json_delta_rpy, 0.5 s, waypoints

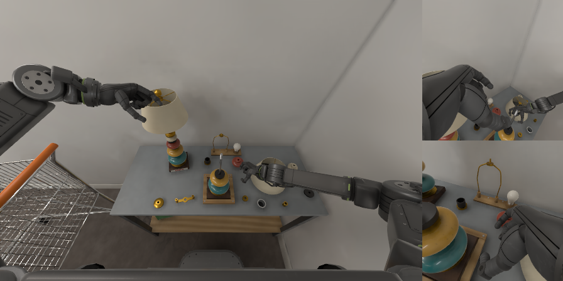R 470 -144 129, -9 53 -84, 99 -3 -13, 32, tips 13 9 93, 13 71 94, 6 37 62, -8 33 55, -18 33 50. L 449 163 528, -27 -75 -61, -91 40 -8, 39, tips 13 -4 105, 12 -74 105, 6 -36 62, -8 -34 55, -18 -33 50. Base. Head 0 48. Camera 132 0 756, 67 0 -74, 0 -100 0

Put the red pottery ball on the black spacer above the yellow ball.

{"right": {"position": {"x": 103.6, "y": -19.3, "z": -45.9}, "rotation": {"roll": -0.9, "pitch": -8.1, "yaw": -13.6}, "grip": 0.35, "thumb": {"thumb_x": 0.0, "thumb_y": 2.8, "thumb_z": -1.4}, "index": {"index_x": 0.1, "index_y": -3.1, "index_z": -1.1}, "middle": {"middle_x": -0.8, "middle_y": 0.0, "middle_z": -0.6}, "ring": {"ring_x": 0.0, "ring_y": 0.1, "ring_z": 0.0}, "little": {"little_x": 0.1, "little_y": 0.2, "little_z": 0.2}}, "left": {"position": {"x": 0.1, "y": 0.8, "z": -0.2}, "rotation": {"roll": -0.1, "pitch": 0.0, "yaw": 0.0}, "thumb": {"thumb_x": -0.2, "thumb_y": 0.4, "thumb_z": 0.0}, "index": {"index_x": 0.0, "index_y": -0.2, "index_z": 0.0}, "middle": {"middle_x": 0.0, "middle_y": -0.8, "middle_z": -0.8}, "ring": {"ring_x": 0.0, "ring_y": 0.0, "ring_z": 0.1}, "little": {"little_x": 0.2, "little_y": 0.0, "little_z": -0.3}}, "base": {"forward": 0.0, "left": 0.1, "turn_left": 0.0}}
